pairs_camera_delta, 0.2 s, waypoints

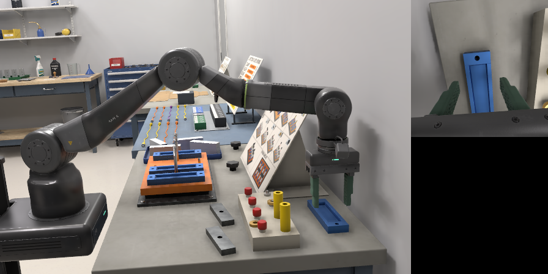R 293 148 1022, 5 97 23, -100 6 -4, 64. Base. Camera 454, -6 -97 -23

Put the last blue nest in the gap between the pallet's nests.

position x=+0 y=+0 z=+1 rotation rx=+0.0 ry=-0.1 rz=-0.1 | base forward=+0 left=+0 turn_left=+0.0
